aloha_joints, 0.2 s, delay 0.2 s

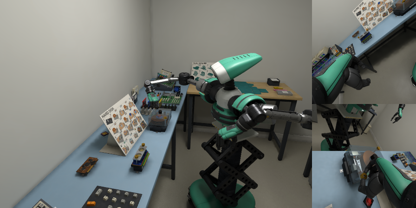R joints 120 72 -118 75 134 -95 -103, 446 -417 107, -1 -1 -100, -25 97 -1, 8, tips 17 30 107, 18 61 108, 7 43 69, -10 40 62, -21 39 56. L joints 81 121 -55 124 124 -68 -24, 331 403 223, -1 -1 -100, -87 50 1, 21, tips 15 -22 125, 15 -72 126, 7 -43 74, -10 -40 66, -21 -39 60. Torso joints 234. Base. Camera 834 1079 762, -24 -90 -37, -96 26 -2
[1.415, 2.119, -0.968, 2.172, 2.157, -1.179, -0.417, 0.22, 0.015, -0.022, 0.125, 0.015, -0.072, 0.126, 0.007, -0.043, 0.074, -0.010, -0.040, 0.066, -0.021, -0.039, 0.060, 2.102, 1.258, -2.057, 1.316, 2.333, -1.657, -1.797, 0.08, 0.017, 0.030, 0.107, 0.018, 0.061, 0.108, 0.007, 0.043, 0.069, -0.010, 0.040, 0.062, -0.021, 0.039, 0.056, 0.234, 0.000, 0.000, 0.000]

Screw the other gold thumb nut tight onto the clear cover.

[1.417, 2.120, -0.962, 2.169, 2.161, -1.185, -0.417, 0.22, 0.015, -0.022, 0.125, 0.015, -0.072, 0.126, 0.007, -0.043, 0.074, -0.010, -0.040, 0.066, -0.021, -0.039, 0.059, 2.167, 1.625, -1.972, 1.731, 2.026, -1.193, -0.858, 0.00, 0.017, 0.035, 0.104, 0.019, 0.054, 0.104, 0.007, 0.043, 0.065, -0.010, 0.041, 0.058, -0.021, 0.040, 0.053, 0.232, 0.000, 0.000, 0.000]
